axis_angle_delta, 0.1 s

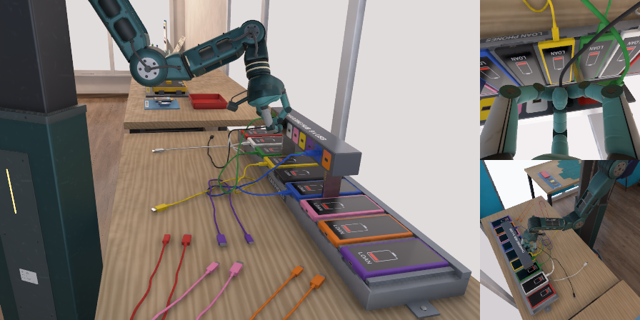R 243 -477 148, 33 -40 -86, 93 -1 36, 20, tips 0 -14 137, 17 10 139, 17 -10 118. Base. Camera -693 -624 412, 90 25 -36, 28 -96 4

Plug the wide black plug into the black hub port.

position: -0.5 0.8 0.9; rotation: -0.88 -0.45 -0.15 3.0; gripper: 1.8; thumb: 0.0 -0.5 0.0; index: 0.3 0.2 -0.2; middle: -1.3 0.7 0.7
base: 0.0 0.0 0.0
